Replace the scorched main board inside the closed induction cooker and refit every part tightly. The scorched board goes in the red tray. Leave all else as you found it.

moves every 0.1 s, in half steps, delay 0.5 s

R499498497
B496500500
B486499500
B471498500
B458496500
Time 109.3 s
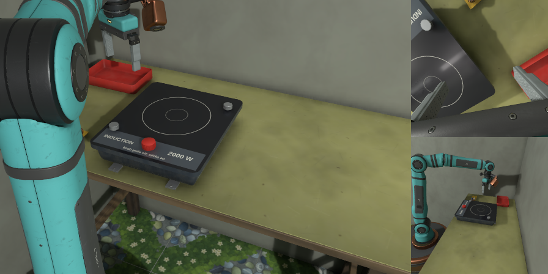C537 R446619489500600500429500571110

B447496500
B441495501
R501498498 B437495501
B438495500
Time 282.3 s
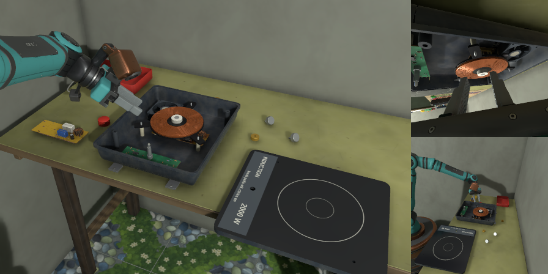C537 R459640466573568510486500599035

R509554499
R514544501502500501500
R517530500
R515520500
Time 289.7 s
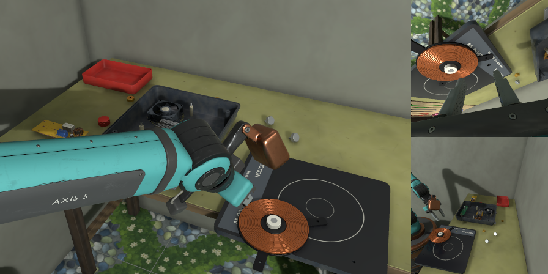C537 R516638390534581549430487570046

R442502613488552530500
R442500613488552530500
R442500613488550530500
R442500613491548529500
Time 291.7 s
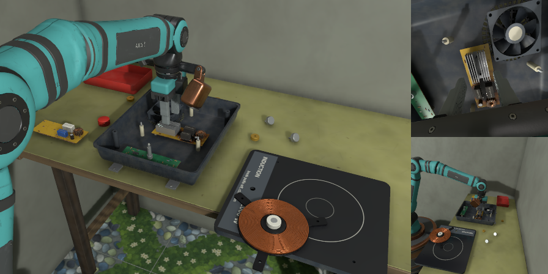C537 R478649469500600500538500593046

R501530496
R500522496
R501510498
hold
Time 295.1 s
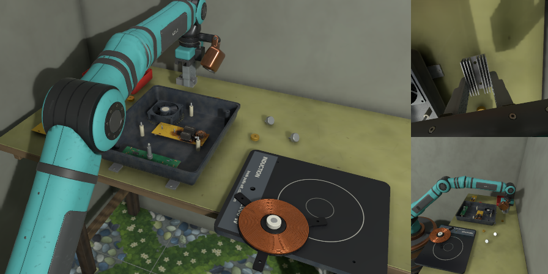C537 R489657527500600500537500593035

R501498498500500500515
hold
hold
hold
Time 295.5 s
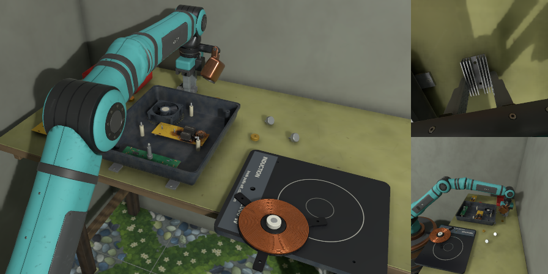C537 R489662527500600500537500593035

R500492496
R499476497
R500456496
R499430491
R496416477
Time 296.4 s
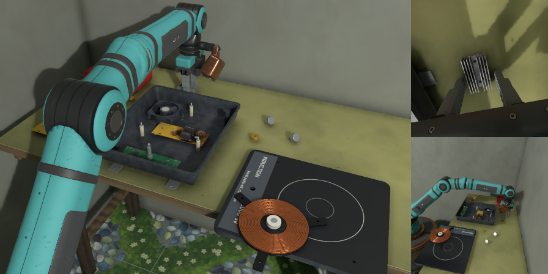C537 R489658527500600500537500593050

R480492371
R481496370
R481496370
R481498370
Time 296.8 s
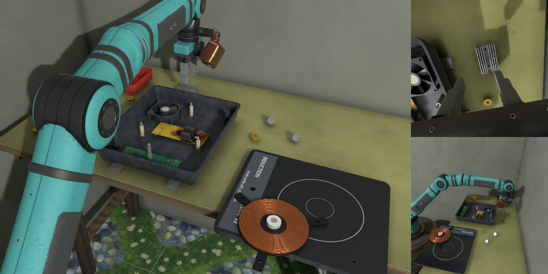C537 R488645517500600500537500593064

R483506375
R486518384
R487530413
R491538442
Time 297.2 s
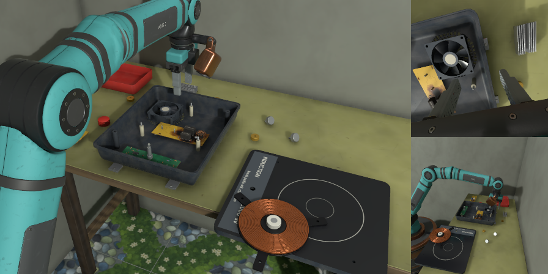C537 R484644495500600500537500593066

R494530472
hold
R500500496
hold
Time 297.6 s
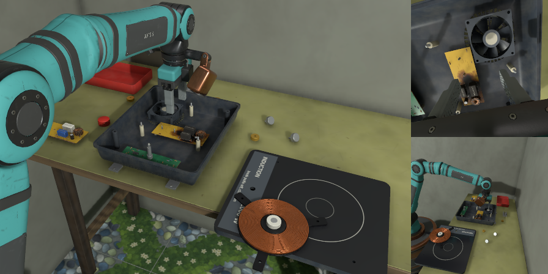C537 R481646473500600500537500593066

hold
hold
hold
R501514498
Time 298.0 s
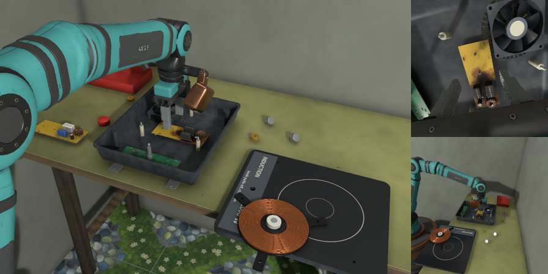C537 R480651468500600500537500593066

R503530499
R503542499
R501540496
R500532496
R499522497
R501512498
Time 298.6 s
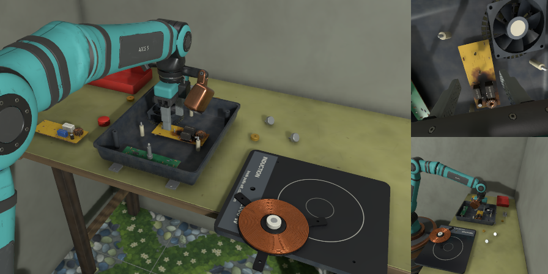C537 R480654468500600500537500593066

hold
hold
hold
R499496497500502500460
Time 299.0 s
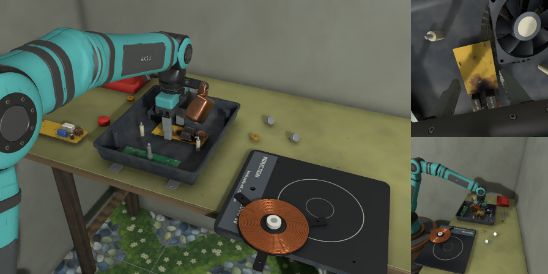C537 R480660468500600500537500593066

R499496497500502500460
R499496497500500500460
R501496498501500498490
R501494498501500498490
R501486498500500500490
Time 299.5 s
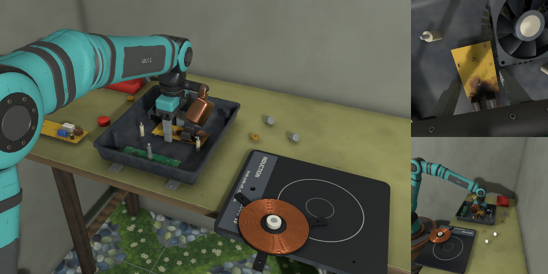C537 R480661468500600500537500593066

R499474497
R499462497
R498452499
R493438508
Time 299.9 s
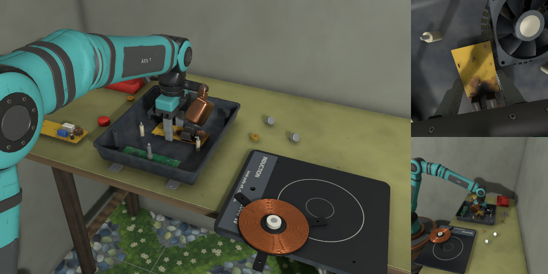C537 R480661468500600500538500593055

R483428521
R464436548
R445452573
R431474591
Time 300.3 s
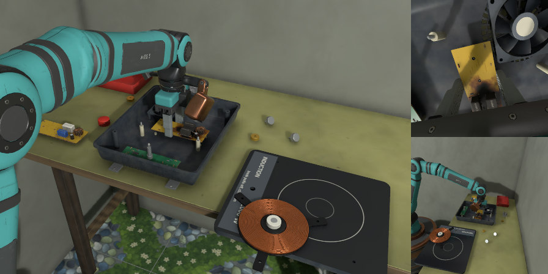C537 R480656468500600500538500593055

R424486599
R424494599
R424496599
R424498599
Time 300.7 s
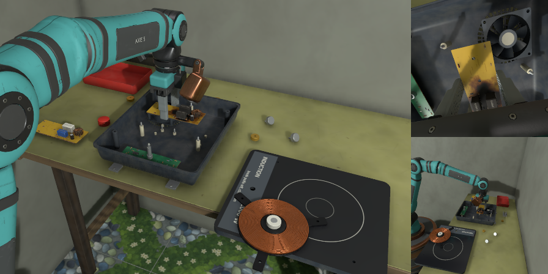C537 R476646474500600500538500593055

R423496601
R425498601
R425496601502498501500
R426498600
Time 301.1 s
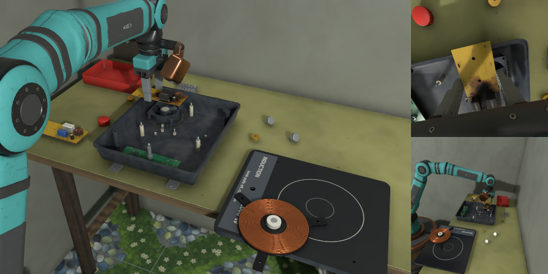C537 R462644494500600499538501593055

R424496599
R424498599
R424500599
R428510594
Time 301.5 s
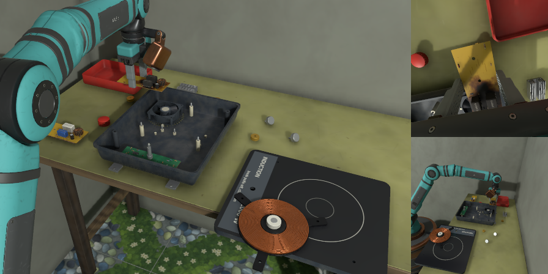C537 R450644510500600499538501593055

R436522584
R452534561
R471538536
R488524514
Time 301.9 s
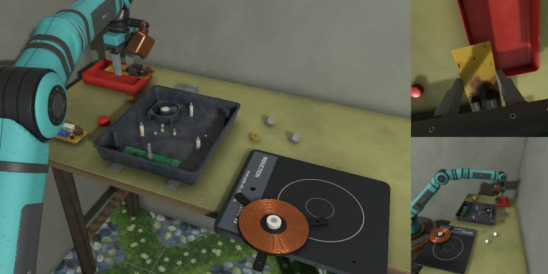C537 R436644529500600500537500593055

R497510503
hold
hold
hold
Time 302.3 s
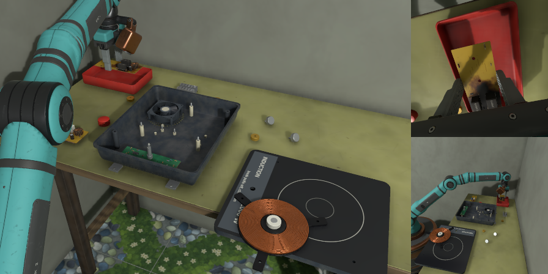C537 R426649543500600499537500593055

R502514494
R506530491
R507542492
R505540493
R501534496
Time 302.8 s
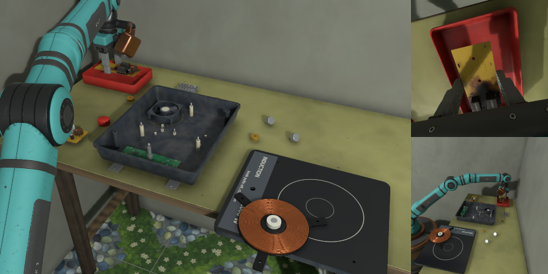C537 R425652545500600500537500593055

R501526496
R501512498501500498500
hold
hold
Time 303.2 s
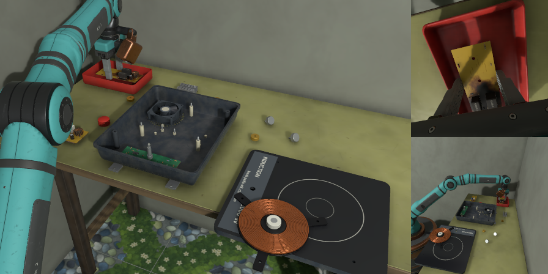C537 R426657544500600500537500593055

hold
R499496497500500500510
R499496497500500500508
hold
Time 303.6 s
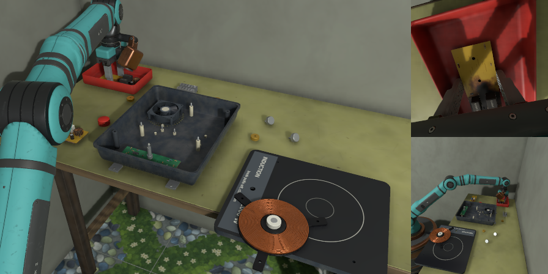C537 R426662544500600500537500593055

hold
R501494496
R501478496
R500458496
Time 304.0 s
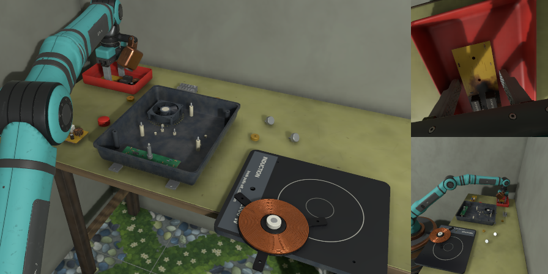C537 R426662544500600500537500593063

R499438493
R493430484
R486436460
R474450431500500500505
R465466404
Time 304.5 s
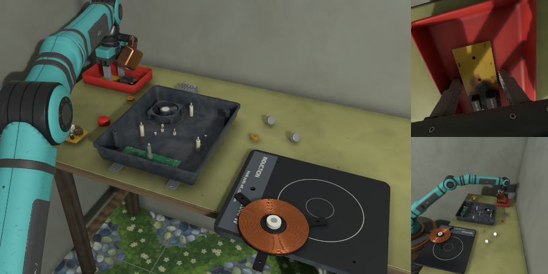C537 R426661544500600500537500593063

R458480389
R459490382
R457494382
R457496382
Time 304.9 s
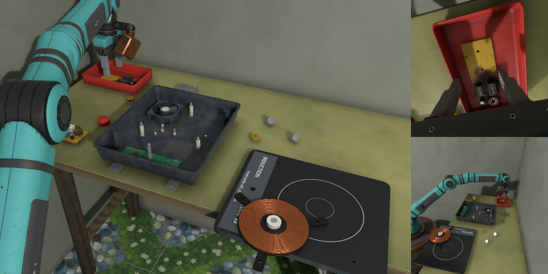C537 R424650540500600500537500593063

R457496382
R457496382
R457496382
R457496382
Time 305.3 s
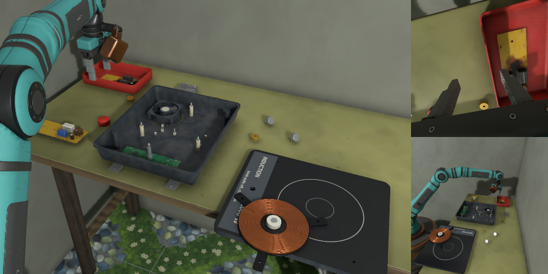C537 R417647521501600500537500593068

R459498382
R459500387500502500500
R461506394
R470512415
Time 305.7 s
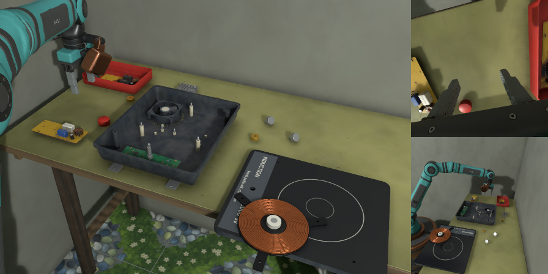C537 R410647503501600500537500593068

R478520437
R488516465
hold
hold
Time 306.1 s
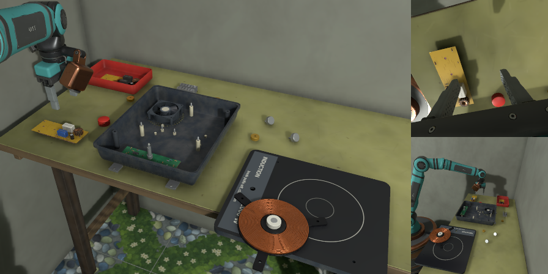C537 R402647482501600500537499593068

hold
hold
hold
hold
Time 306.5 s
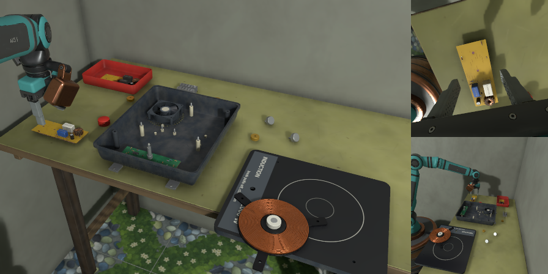C537 R397651470501600501538499593068

hold
R501498498
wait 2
R501514498
R501532498499500502500
R501544498
R501542498
R500532496
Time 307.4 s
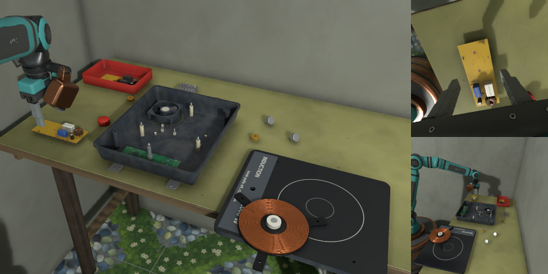C537 R398651470501600500538500593068

R500524496
R499512497
hold
hold
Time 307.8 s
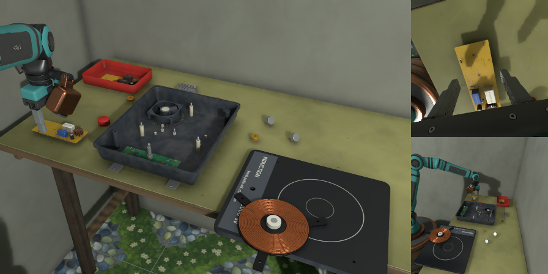C537 R398658470500600500538500593068

hold
R501498498500500500460
R501498498500500500460
R501498498500500500460
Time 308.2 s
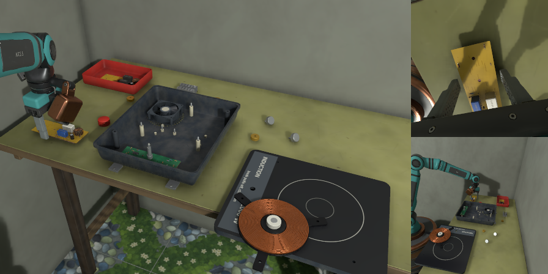C537 R398661470500600500538500593068

R501496498500500500490
R501488498500500500490
R501474498500500500490
R503452497
R510430497
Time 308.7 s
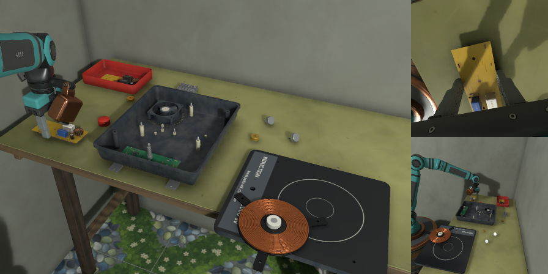C537 R398661470500600500538500593055

R531420497
R562424497
R594444497
R615466499
R624484498501500498500
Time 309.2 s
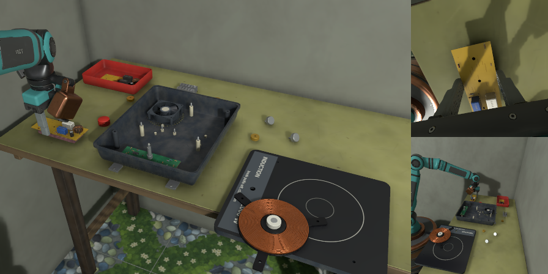C537 R398658470500600499538501593055

R626492497
R629496496
R629496496
R628498497
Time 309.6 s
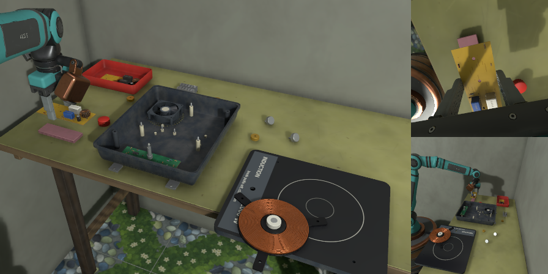C537 R410645469499600499538501593055

R628496497
R628498497
R629498496
R626502497
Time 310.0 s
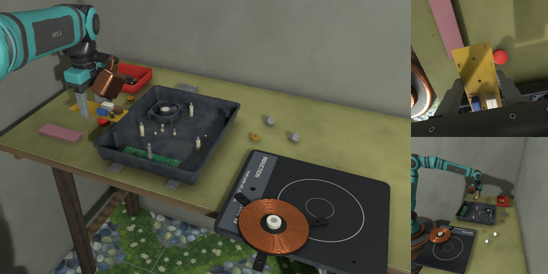C537 R433644469500600500538500593055

R624510496
R607528497
R577548496
R544554498
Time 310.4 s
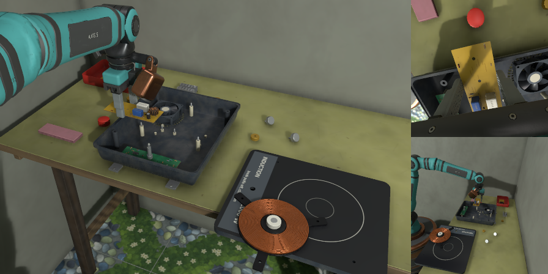C537 R456644469500600500538500593055

R518550499
R505534498
hold
hold
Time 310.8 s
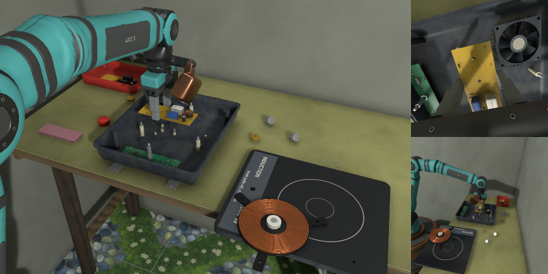C537 R477647469499600500538500593055

hold
hold
R499498497
R500500496
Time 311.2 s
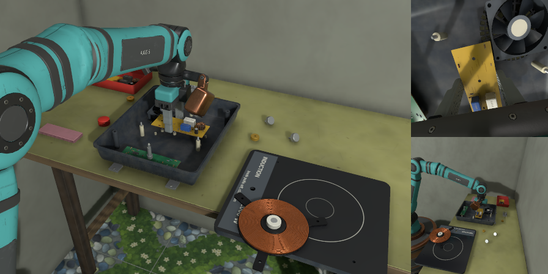C537 R480656469500600500538500593055

R500504496500498500500
R500506496
R499508497
R499510497
R501510498
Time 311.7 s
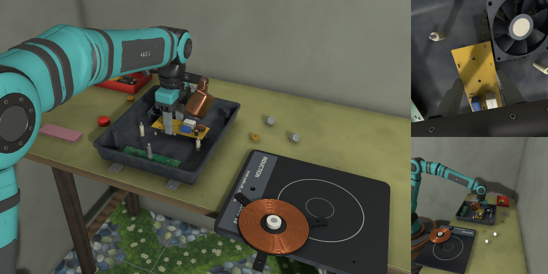C537 R480656468500600500538500593055

R501510498
R501510498
R499508497
R499506497
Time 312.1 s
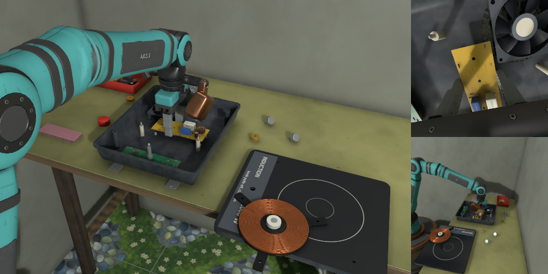C537 R480658468500600500537500593055

hold
R501500498
hold
hold
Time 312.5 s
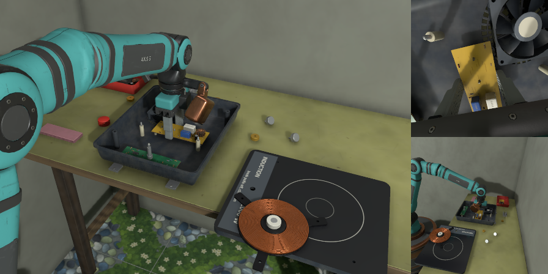C537 R480661468500600500537500593055

R499500497500500500510
R499500497500500500509
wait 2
R501490498
R501472498
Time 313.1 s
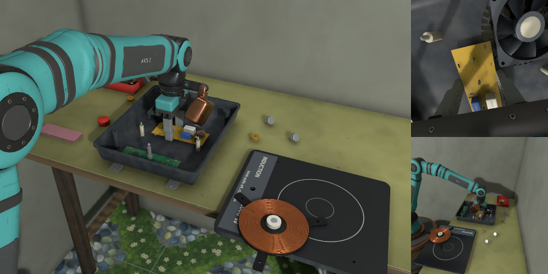C537 R480661468500600500537500593055

R502448501
R501424509
R503418529
R508428561
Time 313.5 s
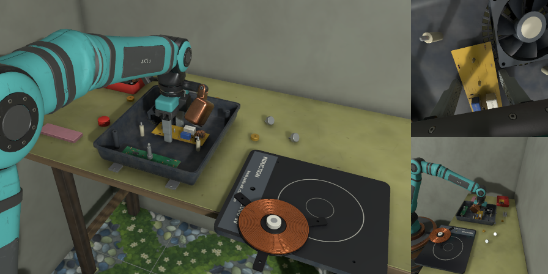C537 R480661468500600499537501593064

R512450593
R516472616
R517488623500500500484
R519496626
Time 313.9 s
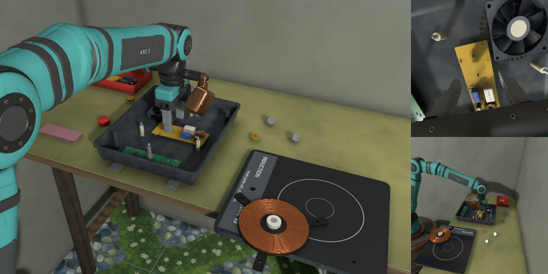C537 R481650470500600500537500593064

R519498626
R518500628
R517506623
R515518618
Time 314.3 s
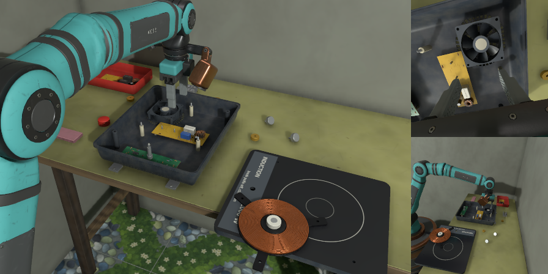C537 R483644489500600499537501593058

R512530600
R509542570
R506542539
R505526515
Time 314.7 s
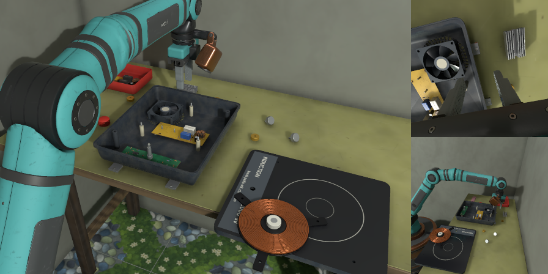C537 R486644509500600499537501593048

hold
hold
hold
R501514498502500501500
